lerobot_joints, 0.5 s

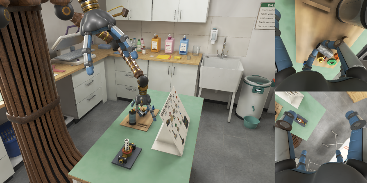R joints 60 108 -86 113 90 -76 155, 713 -290 648, 34 -3 -94, -16 -99 -3, 195, tips 0 -110 179, 109 0 179, 0 109 179, -109 0 179. L joints 54 58 -117 77 60 -60 98, 626 331 32, 0 0 -100, -51 -86 0, 29, tips 0 21 181, 140 0 161, 0 -28 180, -139 0 161. Torso joints 674. Base. Camera 1048 -891 847, -32 84 -43, 94 35 0
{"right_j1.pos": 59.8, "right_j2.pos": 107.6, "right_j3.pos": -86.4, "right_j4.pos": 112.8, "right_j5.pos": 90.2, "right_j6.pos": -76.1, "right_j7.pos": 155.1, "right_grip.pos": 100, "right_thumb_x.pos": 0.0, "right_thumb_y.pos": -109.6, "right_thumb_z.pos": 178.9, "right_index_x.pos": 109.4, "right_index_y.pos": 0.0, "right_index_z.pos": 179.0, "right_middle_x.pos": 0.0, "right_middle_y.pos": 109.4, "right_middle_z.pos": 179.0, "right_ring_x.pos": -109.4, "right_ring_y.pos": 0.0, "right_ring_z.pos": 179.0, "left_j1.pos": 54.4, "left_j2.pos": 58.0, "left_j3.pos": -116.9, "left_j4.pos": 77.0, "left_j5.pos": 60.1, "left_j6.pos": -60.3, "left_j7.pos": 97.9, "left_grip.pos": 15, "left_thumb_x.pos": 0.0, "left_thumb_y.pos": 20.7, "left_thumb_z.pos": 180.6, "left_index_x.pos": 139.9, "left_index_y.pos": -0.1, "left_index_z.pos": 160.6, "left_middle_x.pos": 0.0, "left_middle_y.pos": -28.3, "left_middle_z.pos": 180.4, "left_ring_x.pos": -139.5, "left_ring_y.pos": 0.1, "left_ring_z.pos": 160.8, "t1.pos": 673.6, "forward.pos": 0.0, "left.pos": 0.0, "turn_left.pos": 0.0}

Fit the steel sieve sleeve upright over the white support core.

{"right_j1.pos": 59.8, "right_j2.pos": 107.6, "right_j3.pos": -86.4, "right_j4.pos": 112.7, "right_j5.pos": 90.2, "right_j6.pos": -76.1, "right_j7.pos": 155.1, "right_grip.pos": 100, "right_thumb_x.pos": 0.0, "right_thumb_y.pos": -109.6, "right_thumb_z.pos": 178.9, "right_index_x.pos": 109.4, "right_index_y.pos": 0.0, "right_index_z.pos": 179.0, "right_middle_x.pos": 0.0, "right_middle_y.pos": 109.4, "right_middle_z.pos": 179.0, "right_ring_x.pos": -109.4, "right_ring_y.pos": 0.0, "right_ring_z.pos": 179.0, "left_j1.pos": 50.6, "left_j2.pos": 57.3, "left_j3.pos": -114.3, "left_j4.pos": 73.6, "left_j5.pos": 61.1, "left_j6.pos": -60.8, "left_j7.pos": 97.3, "left_grip.pos": 7, "left_thumb_x.pos": 0.0, "left_thumb_y.pos": 18.5, "left_thumb_z.pos": 179.7, "left_index_x.pos": 139.9, "left_index_y.pos": -0.1, "left_index_z.pos": 160.5, "left_middle_x.pos": 0.7, "left_middle_y.pos": -26.0, "left_middle_z.pos": 179.7, "left_ring_x.pos": -139.5, "left_ring_y.pos": 0.1, "left_ring_z.pos": 160.1, "t1.pos": 673.6, "forward.pos": 0.0, "left.pos": 0.0, "turn_left.pos": 0.0}
